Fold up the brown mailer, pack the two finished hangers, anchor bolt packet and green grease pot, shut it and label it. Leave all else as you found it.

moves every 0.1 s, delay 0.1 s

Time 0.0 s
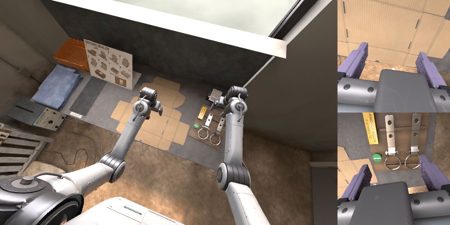C569 R581690326500600500594500466094e560635238 L476697330500600500594500466094e440650247

hold
B497502506
B491507521
B484513538
B478517551
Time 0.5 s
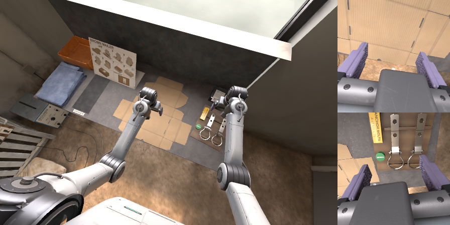C569 R582689326500600500594500466094e562635238 L477697330500600500594500466094e441650248

B476518554
B479516548
B485511534
B493505516
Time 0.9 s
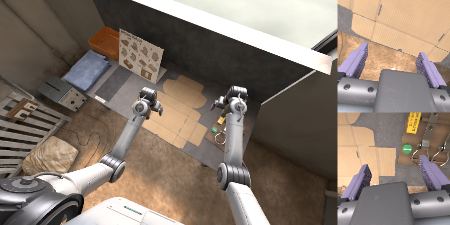C569 R581690326500600500594500466094e562635238 L476697329500600500594500466094e441650248

hold
hold
hold
hold
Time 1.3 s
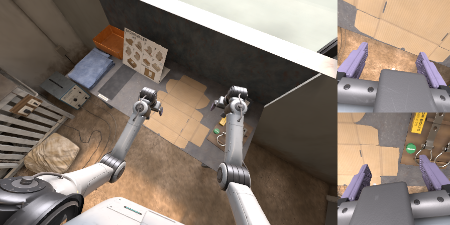C569 R582689326500600500594500466094e560635238 L477697330500600500594500466094e440650247

hold
hold
hold
R500505500e500504500 L500504500e500504500
R500512500e500512500 L500512500e500512500
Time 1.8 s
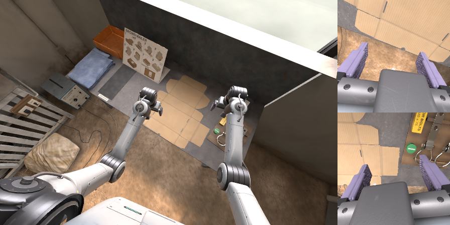C569 R581690326500600500594500466094e560635238 L476697330500600500594500466094e440650247

R500519500e500519500 L500520500e500519500
R500523500e500521500 L500523500e500521500
R500523500e500521500 L500523500e500521500
R500519500e500521500 L500519500e500520500
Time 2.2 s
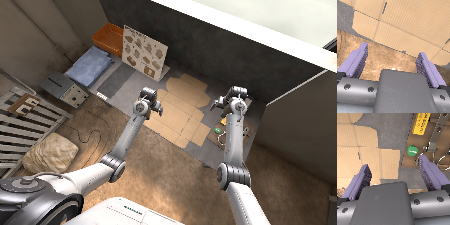C569 R581690326500600500594500466094e560635238 L476698330500600500594500466094e440650247

R500511500e500516500 L500511500e500516500
hold
hold
hold
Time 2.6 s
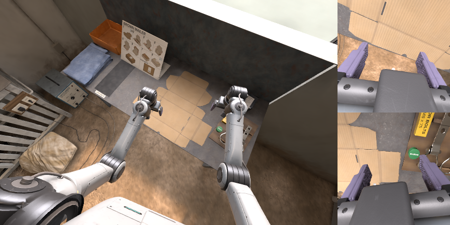C569 R581689326500600500594500466094e560635238 L476697330500600500594500466094e440650247

hold
hold
R485508487501502501494 L490506503500502499493
R471515474502504501488 L479512506500505497486
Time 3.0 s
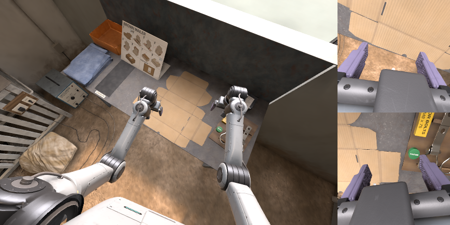C569 R581689326500600500594500466094e560635238 L476697330500600500594500466094e440650247

R463519467502504502500 L473514505500506497500
R466517470502504502483 L475513507500505497485
R468515472502505502500 L478512509500505497500
R467516471501505502494 L477513508500505497493
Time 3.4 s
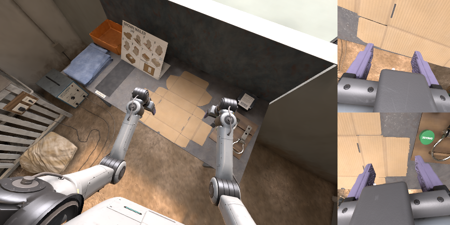C569 R567696314498600503592503460077e553645223 L466702333505600500591496459074e441650245

R466517470501504502500 L475513507500505497500
R466517470502504502494 L476513508500506497494
R467517471502504502500 L478513508500505497500
R467517470502505502494 L479515507500504498496
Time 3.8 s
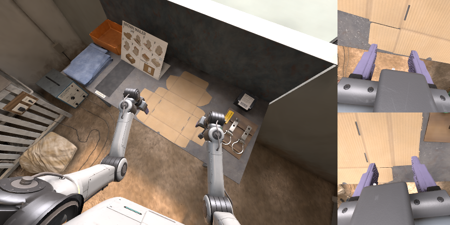C569 R552703301495600507589507454065e546650208 L456708336510600499587491451061e442650247

R467516471502505502500 L483517507500504498500
R468518472502504501497 L488520506500503499500
R473524479501503501500 L495521504500502499500
R481530487501502501500 L499521503
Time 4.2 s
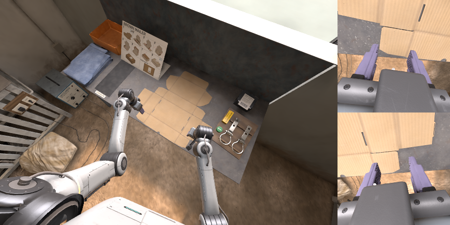C569 R538711289494599510585511448056e542652193 L449716339513599497583488446057e442649251

R489533497501501501500 L502521504
R496532503 L503520503
R499519505 L502512501
hold
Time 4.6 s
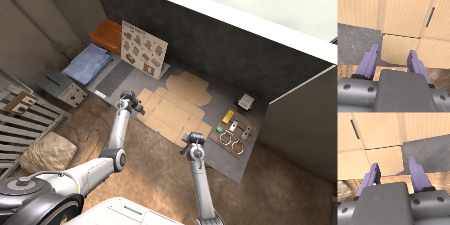C569 R532725286493599511584512447056e538652192 L449725340513599497583487445057e440648255

hold
R501500499
hold
R500500500
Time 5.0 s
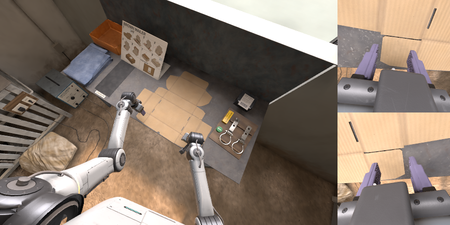C569 R532726286493599511584512447056e538651192 L449726340513599497583487445057e440648255

L501500500
L501500501
hold
hold
hold
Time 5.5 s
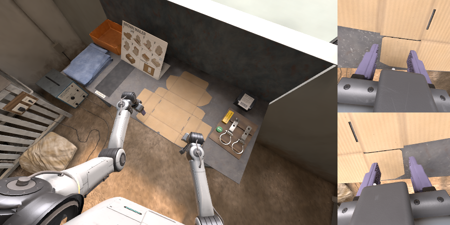C569 R532726286493599511584512447056e538651192 L449726341513599497583487445057e440648255

R498510500 L499510498
R497519500 L499519497
R497516500500501500500 L499516498
R499509500 L500509500501500500500
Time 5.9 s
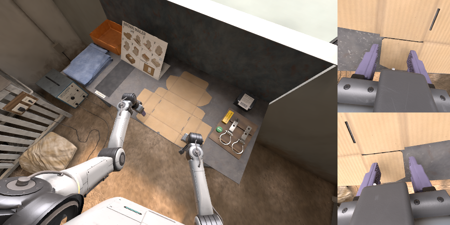C569 R531731286493599511584512447056e537651193 L449731340513599497583487445057e439648256

R501504501500500500500
hold
L500504500
hold
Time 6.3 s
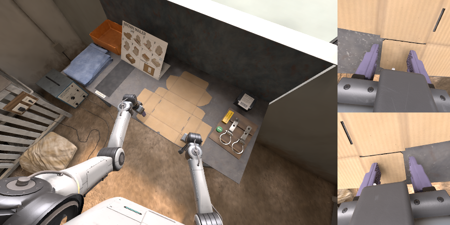C569 R531732286493599510583511446056e537651195 L449732340512599498583489446056e439648256

R500504501 L501504500500501500500
R498504502498500501500 L503504499498501502500
R495504504495500501500 L505504497497501504500
R492504506 L508503496
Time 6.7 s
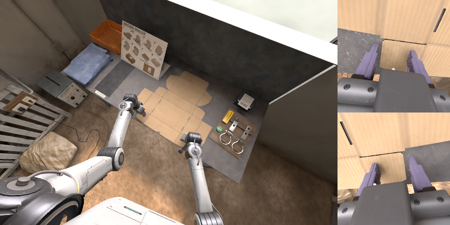C569 R531732287493599508583510445057e537651196 L449732340510599497583490446058e438648256

R490503507501499501500 L509503495
R492503505 L507502495
R493501504
R494497503 L503497497499500499497
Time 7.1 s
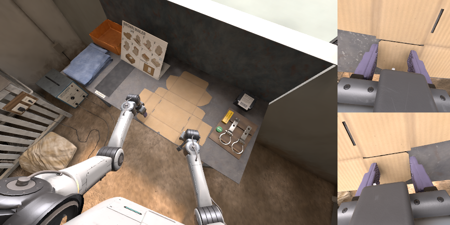C569 R530733288495600503583506445059e538651200 L451732339506600496584493446059e438648256

R493492504 L504492497
R493485504 L506487496
R493481505 L507484495
R491481506 L509483493
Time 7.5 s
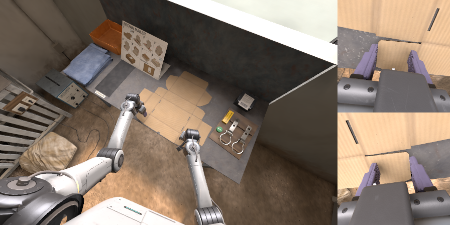C569 R529730288494600504583507445059e538651199 L451729339506600496584493446060e438649255

R491483505502500502490 L509485494499501497490
R501493499507499504500 L498497500499501492500
R511505492512499506500 L490509505498501487500
R512507491509500505500e491500476 L491508505499501490500
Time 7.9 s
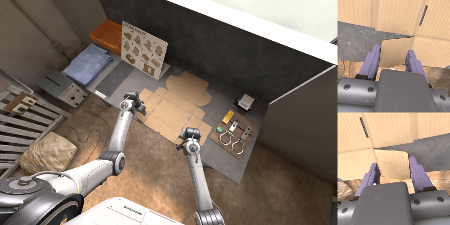C569 R528723289492599508584511446056e538651196 L451723339510599496583490445049e440649252

Re505501490 L496501503500500496500
Re512502498
R501501500501500500491e511501499 L500500501500500499492
R502510498505499504500e501500493 L496509501498501494500
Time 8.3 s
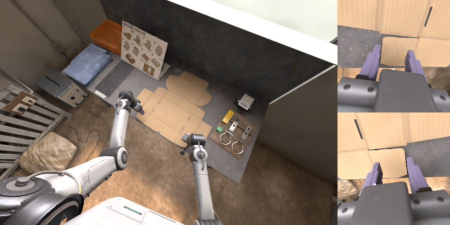C569 R531725287488598516583519447049e538652190 L449725340519598495582482445048e442648256

R503518497510499508500e489499488 L495518502497501488500
R502514497508500507500e489498490 L497514502498501490500
Re495499496 L499504500499500496500
L500500500
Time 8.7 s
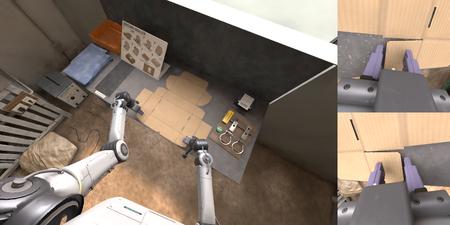C569 R532730286480595525581530450040e536651186 L448730341531595492578470445040e443645262

R501500500
hold
hold
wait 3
Le491500502
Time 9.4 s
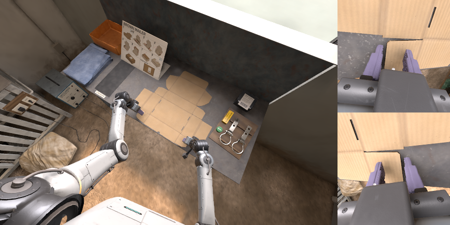C569 R532730286480595526581531450040e536651186 L448730341532595492578469445040e443645262

Le486499504
Le487499504
Le487499505
Le486498506
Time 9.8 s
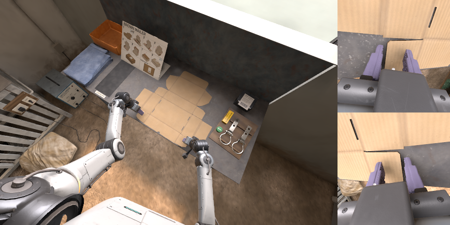C569 R532730286480595526581531450040e536651186 L448730341531595492578470445040e438645264

R498500501 L502499499e489498504
R494498505501499500500 L506497497e498501498
R492494508501499499500 L510494494501500499500e507504491
R493487506502499498500 L510488494502500498500
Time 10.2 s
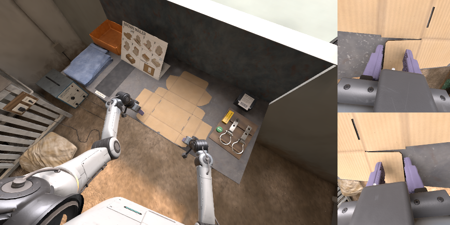C569 R531730287480594526581531451040e536651186 L449729340531595492578470445041e434645265

R490482507504499498500 L512484493503501496500
R486480508506499498500 L515483490504501495500
R484479509506500498500 L515482489505500496500
R481480511506500498500 L517482487505500496500
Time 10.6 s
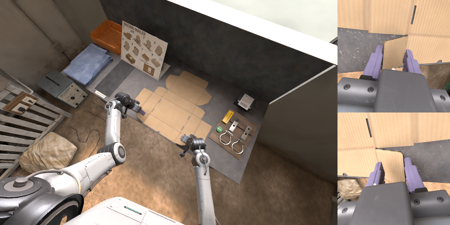C569 R528723289484594530583530453040e538651184 L453722338535594498577470444041e441647258

R478484513505499498500 L520484486503500497500
R476488515 L523488486
R475493516 L525494485
R474498516500500500500 L525499484500501500500e504503484
